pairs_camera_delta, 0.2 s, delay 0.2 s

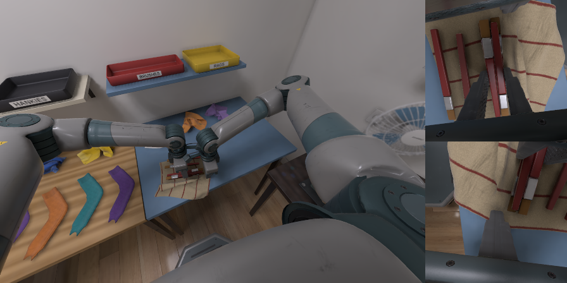R -22 166 695, -3 66 75, -27 -73 63, 0. L -134 151 691, 0 65 76, 23 74 -63, 27. Base. Head -23 49. Camera 649, 0 -65 -76

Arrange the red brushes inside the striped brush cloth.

R: position x=+0 y=+2 z=+2 rotation rx=-0.1 ry=-0.1 rz=+0.1 | L: position x=+0 y=+0 z=+0 rotation rx=+0.0 ry=-0.1 rz=+0.0 grip=+13
